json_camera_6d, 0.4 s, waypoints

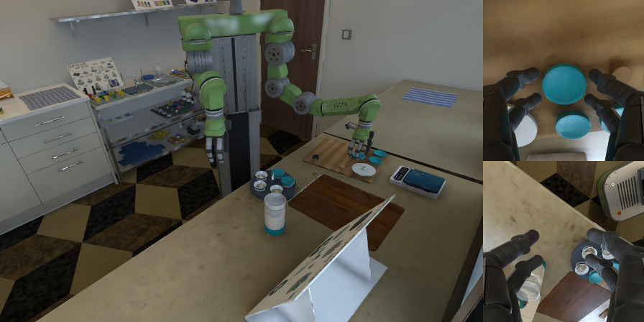R -82 -25 1022, 5 84 54, 16 -54 82, 57, tips 18 -37 146, 18 36 147, -18 36 147, -18 -36 147. L 568 -35 1365, 4 84 54, 77 -37 52, 58, tips 18 37 147, 18 -37 147, -18 -37 146, -18 37 147. Base. Camera 759, -5 -84 -54
{"right": {"position": [-0.082, -0.025, 1.022], "rotation": [-0.987, -0.046, 0.157, 0.157, -0.544, 0.825], "gripper": 0.057, "thumb": [0.018, -0.037, 0.146], "index": [0.018, 0.036, 0.147], "middle": [-0.018, 0.036, 0.147], "ring": [-0.018, -0.036, 0.147]}, "left": {"position": [0.568, -0.035, 1.365], "rotation": [-0.642, -0.392, 0.659, 0.765, -0.375, 0.523], "gripper": 0.058, "thumb": [0.018, 0.037, 0.147], "index": [0.018, -0.037, 0.147], "middle": [-0.018, -0.037, 0.146], "ring": [-0.018, 0.037, 0.147]}, "base": [0.000, 0.000, 0.000]}

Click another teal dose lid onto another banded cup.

{"right": {"position": [-0.083, -0.025, 1.022], "rotation": [-0.987, -0.046, 0.157, 0.157, -0.544, 0.824], "gripper": 0.057, "thumb": [0.018, -0.037, 0.146], "index": [0.018, 0.036, 0.147], "middle": [-0.018, 0.037, 0.147], "ring": [-0.018, -0.036, 0.147]}, "left": {"position": [0.568, -0.030, 1.368], "rotation": [-0.642, -0.388, 0.661, 0.765, -0.377, 0.522], "gripper": 0.057, "thumb": [0.018, 0.036, 0.147], "index": [0.018, -0.036, 0.147], "middle": [-0.018, -0.035, 0.146], "ring": [-0.018, 0.035, 0.147]}, "base": [0.001, 0.000, 0.000]}
